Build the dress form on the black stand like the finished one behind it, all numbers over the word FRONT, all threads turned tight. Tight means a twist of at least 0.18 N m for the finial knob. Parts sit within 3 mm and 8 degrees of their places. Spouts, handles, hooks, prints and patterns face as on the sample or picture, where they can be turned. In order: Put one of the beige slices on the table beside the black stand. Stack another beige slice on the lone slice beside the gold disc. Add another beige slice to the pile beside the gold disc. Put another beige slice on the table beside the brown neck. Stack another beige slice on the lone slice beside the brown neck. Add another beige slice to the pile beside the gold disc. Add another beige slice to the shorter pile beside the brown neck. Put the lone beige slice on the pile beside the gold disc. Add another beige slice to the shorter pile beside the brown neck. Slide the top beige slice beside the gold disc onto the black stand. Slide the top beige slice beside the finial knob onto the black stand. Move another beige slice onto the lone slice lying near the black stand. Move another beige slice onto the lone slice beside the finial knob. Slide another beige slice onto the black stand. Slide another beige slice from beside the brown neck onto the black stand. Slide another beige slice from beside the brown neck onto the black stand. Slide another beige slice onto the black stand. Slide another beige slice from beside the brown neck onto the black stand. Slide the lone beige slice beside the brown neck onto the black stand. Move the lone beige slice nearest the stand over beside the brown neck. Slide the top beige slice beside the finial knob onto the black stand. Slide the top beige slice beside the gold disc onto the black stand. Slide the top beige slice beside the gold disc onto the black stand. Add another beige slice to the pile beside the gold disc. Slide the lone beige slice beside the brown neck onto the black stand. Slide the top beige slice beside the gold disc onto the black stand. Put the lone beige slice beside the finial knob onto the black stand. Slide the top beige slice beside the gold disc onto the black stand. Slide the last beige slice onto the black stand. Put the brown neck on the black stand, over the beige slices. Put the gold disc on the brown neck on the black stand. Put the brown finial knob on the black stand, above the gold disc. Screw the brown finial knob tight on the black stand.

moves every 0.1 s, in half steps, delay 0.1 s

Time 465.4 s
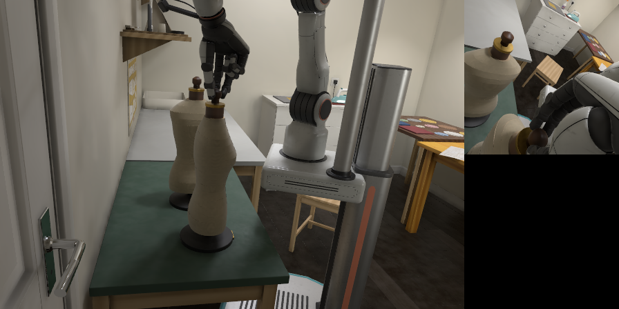C518 R493535488500600500543500590022t521544676i534587678m508588679r486560580l469559572e557463528

R500496500498464499500t499500500i500501500m500501500r500499500
R502496501497438501500t499499500r500499500
R502496501499414502500t500498500i500501500m500501500
R502496501499398502500t500498500i500502500m500502500
R504498501499392502500t500496500i500504500m500503500
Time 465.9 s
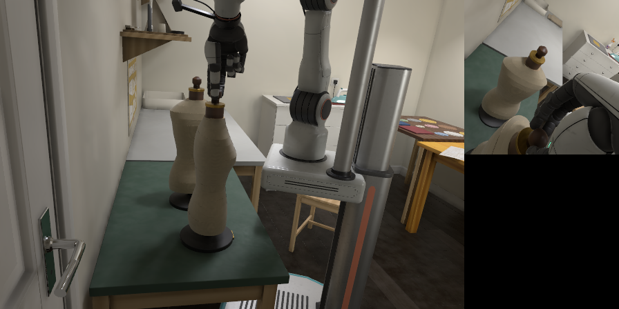C518 R493534488501600500502500600026t521543676i535589678m508591679r486560580l469559572e564461533

R506498502499390502500t500494500i500507500m500507499r500497504l501498505
R504498501499388502500t500496500i499506500m500505499r500498509l500498504
R504496501499390502500t501498500m500503499r500499507l501497508
R505498504497396501500r500500504l501499505
R505498504497400503500m500499500r500500503
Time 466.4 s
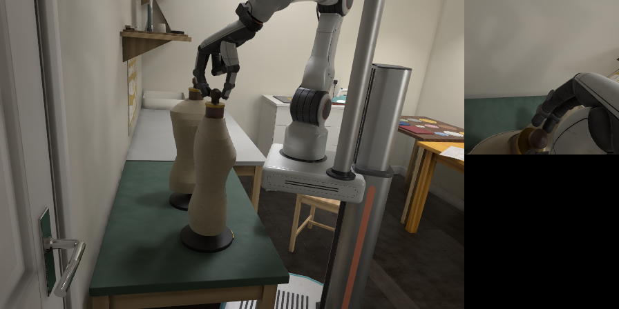C518 R493535488502600501410501544038t521537676i534596678m508597678r486558587l469556579e584462557

R503498503497412503500r500500503l500500502
R502496505497426503500r500500503l501499503
R502498505496436501500r500500503l500500502
R502498505496444501500r500500503l500500503
R499498504497450503500l500500502
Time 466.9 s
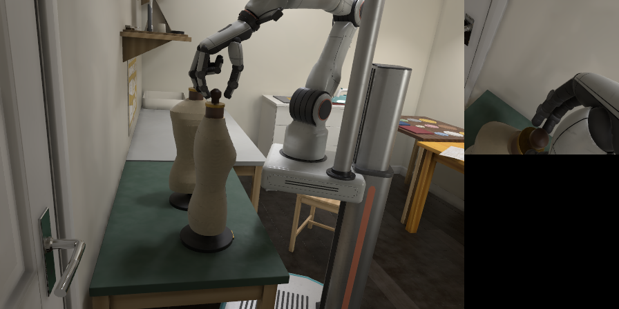C518 R494535488501600501403502477038t521537676i534596678m508596678r486557591l470555583e602468568

R499498504497454501500r500500502
R501498504498456499500
R501498504498456499500
R501500504498456499500
R499500504498454499500
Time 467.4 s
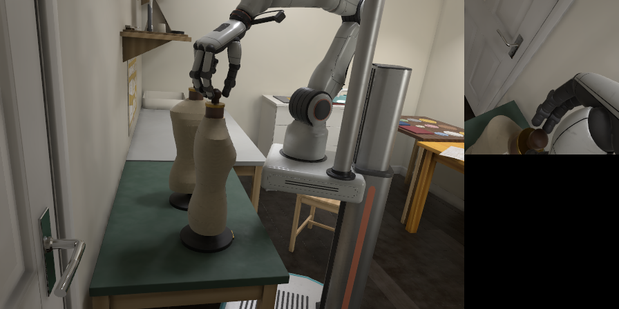C518 R494534488500600501425501434038t521537676i534596678m508596678r486557594l470555585e607469561

R499500504498452499500
R499500502498448499500
R499500502499444497500
R499498504499440497500
R499500504499434497500
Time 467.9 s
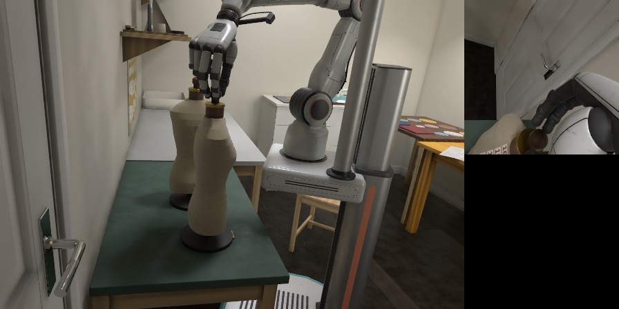C518 R494534488499600501465500406038t521537676i534596678m508596678r486557594l470555585e601465552

R499500504499428497500
R499500504501422496500
R499500502501418496500
R499502502501414496500
R499502502501414496500
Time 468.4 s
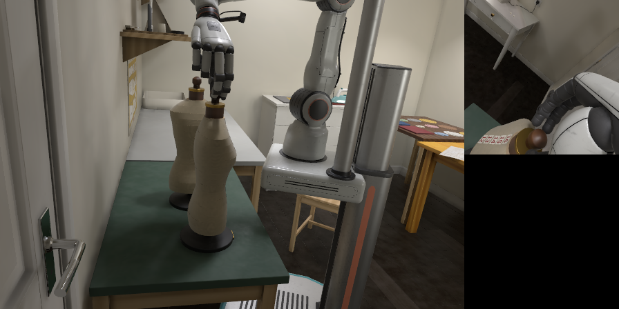C518 R493534489498600500535500406038t521537676i534596678m508596678r486557594l470555585e580460545

R499500502502428494500
R499500502502448494500
R501500503501472496500
hold
hold
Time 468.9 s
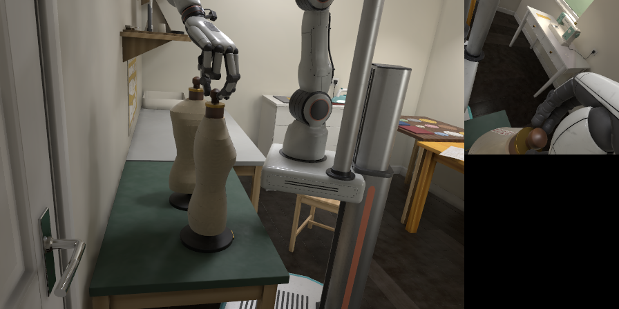C518 R493534489500600499576500435038t521537676i534596678m508596678r486557594l470555585e563460540

R503498503503500499500
hold
hold
R501500503t500501500i500498500m501498500
R501500503500502500500t500504500i500495500m501495500
Rt500504500i500495500m500495500
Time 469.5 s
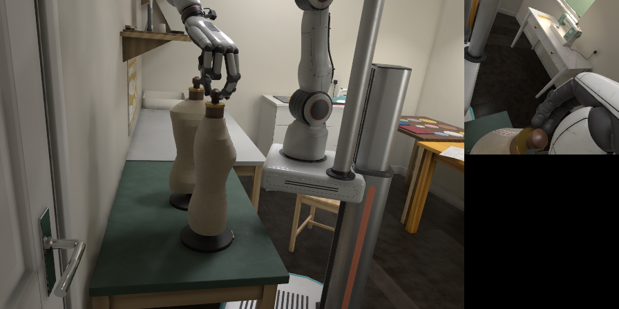C518 R493534489500600500576500435038t521537676i534596678m508596678r486557594l470555585e562461539

R502498501500502500500t500504500i500495500m500495500
R502498501500504500500t500504500i500495500m500495500
R501498503500508500500i500495500m500495500
R502498505500522500500t500499500i500494500m500499500
R503500503500540500500t500501500i500499500m500498499
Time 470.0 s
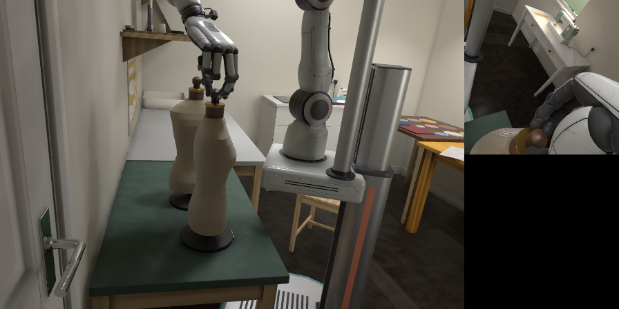C518 R493534489501600500573500432026t521542677i534588678m509589679r486557594l470555585e563460540

R503500503499562502500t501508498i499497499m500495498r500500498l501500498
R501498503497578501500t502516496i499495498m499491497r500500496l501500496
R503496503497586501500t502519495i498492497m499489496
R503496503499586504500i499492497r499500496l501501496
R504496501499582504500t502518495i499491497m500489496r499500496l501501496
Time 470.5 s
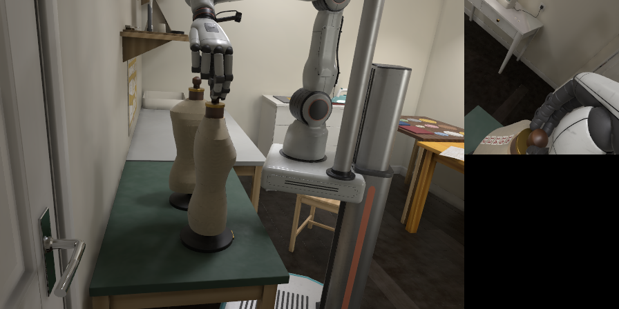C518 R494535489502600501523500403023t521544676i534587678m509588678r486557590l470555581e579460545

R504496501499576504500r500500496
R504496501499570504500r500501496l500501497
R504496501499564504500r500501496l500501497
R504496501499560502500
R504496501499556502500r500501496l500501497
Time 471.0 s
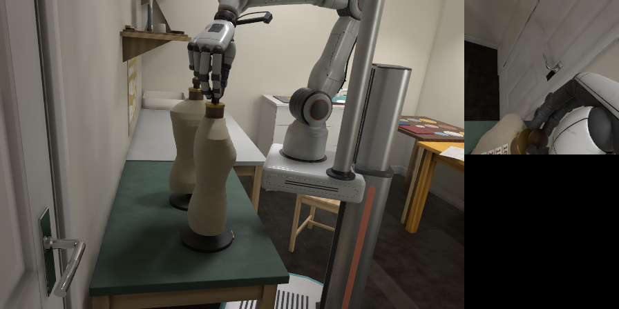C518 R494535488501600500456501410022t521544676i534586678m509589678r486558585l470557576e601465552

R504496501501552503500
R504496501501548503500
R502496501499546502500m499488495r499502498l500501499
R502498501499544502500
R504496501502544501500
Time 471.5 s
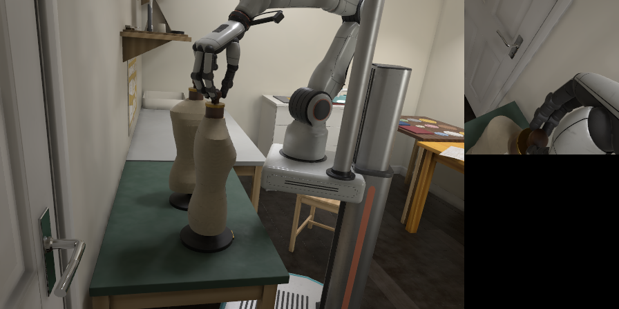C518 R494535488501600500422501437022t521544676i534586678m509589679r486559581l469558573e608469561

R502496501502548501500
R502498501500552500500
R502496501500556500500
R502496501502564501500
R502498501503572499500
